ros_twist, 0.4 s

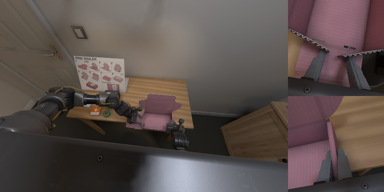R 388 -175 825, 75 0 -66, 0 -100 0, 9. L 380 67 814, 0 -50 -87, -100 0 0, 42. Base. Head 6 57. Camera 119 8 1558, 54 6 -84, 10 -99 0

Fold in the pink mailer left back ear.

right_twist: {linear: {x: 0.000, y: 0.000, z: 0.000}, angular: {x: 0.00, y: 0.00, z: 0.00}}
right_gripper: {position: 0.000}
left_twist: {linear: {x: 0.002, y: -0.117, z: 0.001}, angular: {x: 0.00, y: 0.00, z: 0.00}}
left_gripper: {position: 0.056}
cmd_vel: {linear: {x: 0.000, y: 0.000}, angular: {z: 0.000}}
head: {pan: 0.00, tilt: 0.00}
